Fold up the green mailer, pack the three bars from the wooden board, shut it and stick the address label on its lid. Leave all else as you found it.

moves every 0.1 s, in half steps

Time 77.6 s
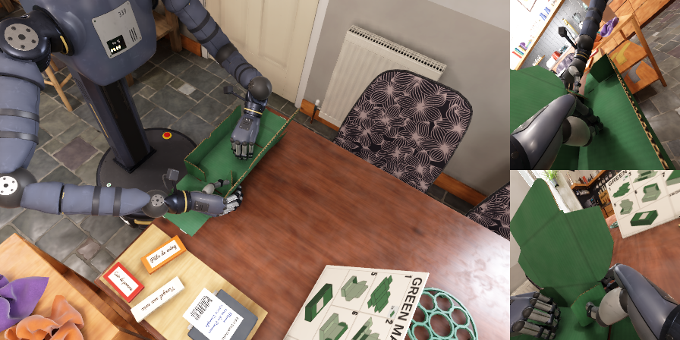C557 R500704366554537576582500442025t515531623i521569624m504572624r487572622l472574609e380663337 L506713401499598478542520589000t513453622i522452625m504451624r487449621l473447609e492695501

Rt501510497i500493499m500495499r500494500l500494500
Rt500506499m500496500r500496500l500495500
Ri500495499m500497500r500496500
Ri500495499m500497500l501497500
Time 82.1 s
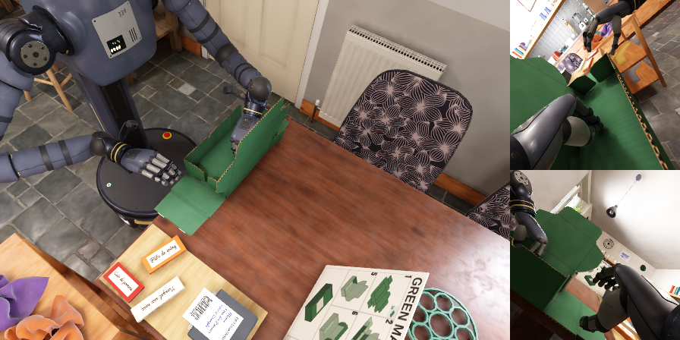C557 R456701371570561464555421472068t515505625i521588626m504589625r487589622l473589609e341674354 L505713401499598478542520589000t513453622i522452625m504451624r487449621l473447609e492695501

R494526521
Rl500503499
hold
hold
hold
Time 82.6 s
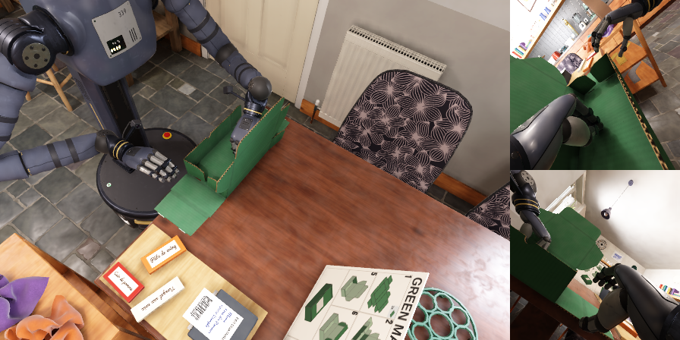C557 R454704374571559461551419472070t515504625i521589626m504589625r487589622l473591609e341678357 L505713401499598478542520589000t513453622i522452625m504451624r487449621l473447609e492695501

R505502495
R505500495
hold
hold
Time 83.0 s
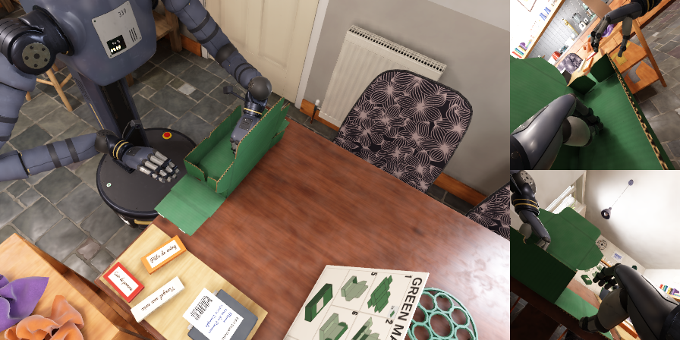C557 R455704374571559461551419472070t515504625i521589626m504589625r487589622l473591609e341678357 L505713401499598478542520589000t513453622i522452625m504451624r487449621l473447609e492695501

R505530497499500498500
R507556496497500495500
R518560488496502493500
R533546480498502493500
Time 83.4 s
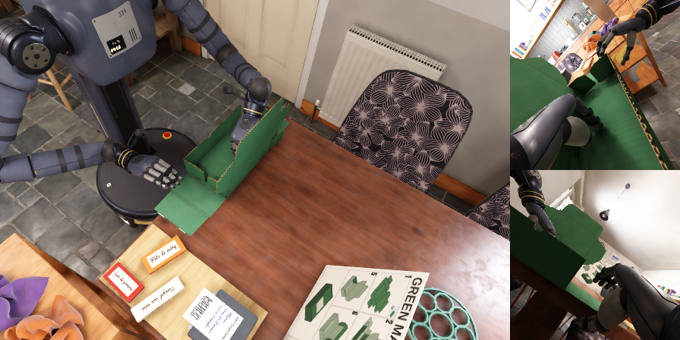C557 R457713372573554459547416473070t515504625i521589626m504589625r487589622l473591609e343682360 L505713401499598478542520589000t513453622i522452625m504451624r487449621l473447609e492695501

R544526471499500496500
R550504464t500496500i500505500m500505500r500505500l500504498
R534478474500496500500e518490480
R518458488499490502500t500495500i500505500m500505500r500505500l499505498
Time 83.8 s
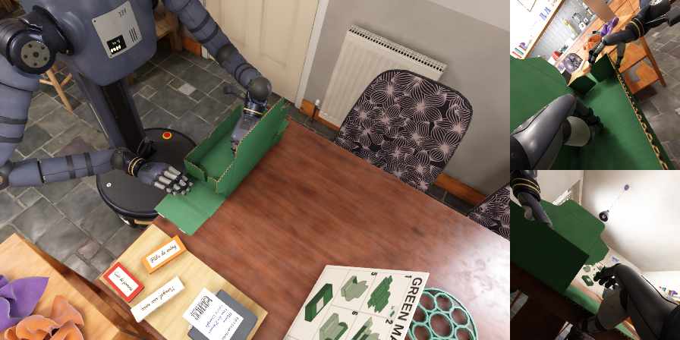C557 R465711367575553460546415475078t515501625i521593626m504594625r487594622l473592608e348684359 L505713401499598478542520589000t513453622i522452625m504451624r487449621l473447609e492695501

R509454492501484504500t500490499i500507500m500509500r500509500l500507497
R511456491502480507500t499494500i500505500m500505500r500505500l499507497
R513454491504470509500t499490498i500510499m500510500r500510500l500507497
R517450492504460514500t498495498l499507496
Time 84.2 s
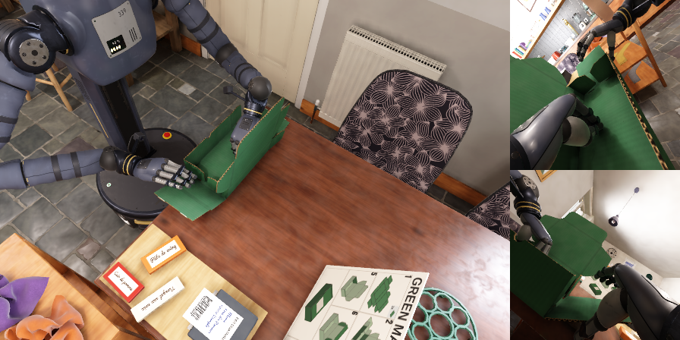C557 R466701367578558476555418483096t517485622i521602625m504603626r487604622l473600605e346674351 L506713401499598478542520589000t513453622i522452625m504451624r487449621l473447609e492694501

R520454495503454518500l499506497
R522460502503450520500i500502500
R525464507502450521500t499503501
R528466510500450521500t498504501
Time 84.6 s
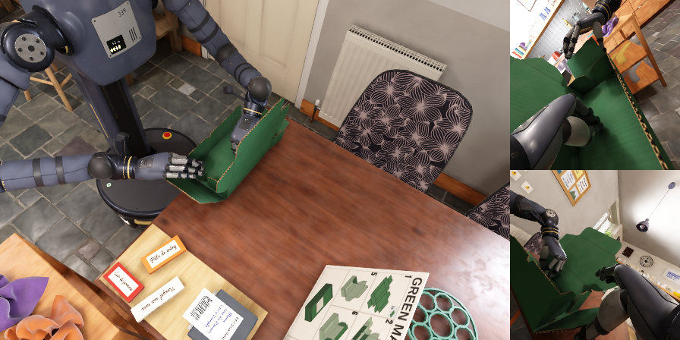C557 R470693370572569504569428505096t516484621i521606624m504606626r487607622l472604602e345659343 L506713401499598478542520589000t513453622i522452625m504451624r487449621l473447609e492694501

R532468513498448520500t498505501
R535472514497448518500t498505501
R537472515496448513500t498505502e552506484
R539474517500446508500t499506502e560530492
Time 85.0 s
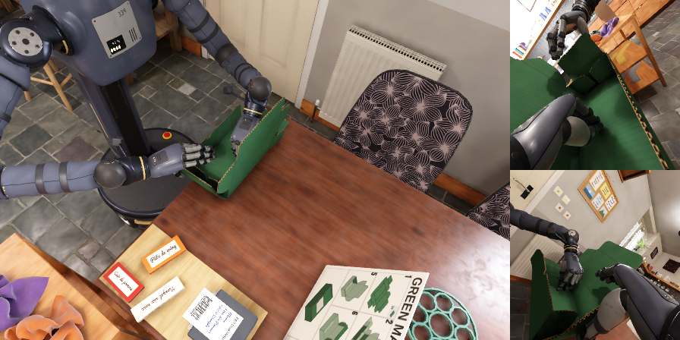C557 R476687375558577527569436534096t514488623i521606624m504606626r487607622l472604602e354654337 L506713401499598478542520589000t513453622i522452625m504451624r487449621l473447609e492695501

R537478517503446503500e571542499
R537472517509450492500e573546506
R529478516516466482500t501504501
R521486514524482474500
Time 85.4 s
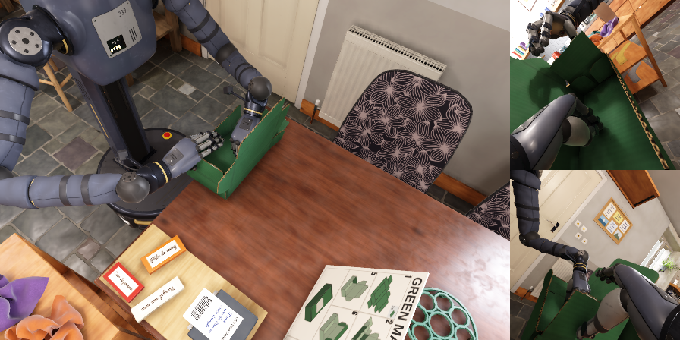C557 R481680380553568550549427547096t515491624i521606624m504606626r487607622l472604602e367664339 L506713401499598478542520589000t513453622i522452625m504451624r487449621l473447609e492694501

R520500518526494474500t501501500
R522506525521498479500
R519508520512500489500
R509508505
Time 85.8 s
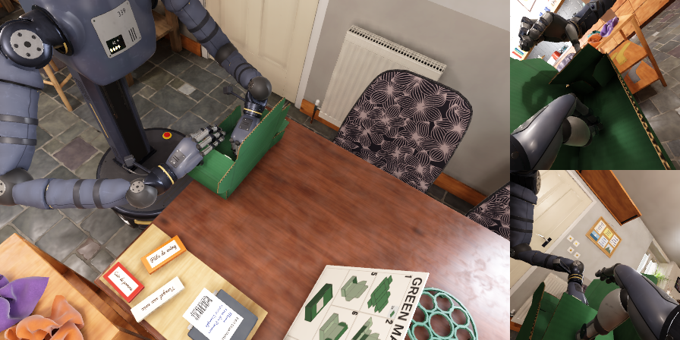C557 R484679383560555558539417539096t514488622i521606624m504606626r487607622l472604602e370674345 L506713401499598479542520589000t513453622i522452625m504451624r487449621l473447609e492694501

R485506471501500502500
R462504437
R450504419499500504500t502501500
R447504416496500505500t501503502i500496501m500496500r500496500l500497502
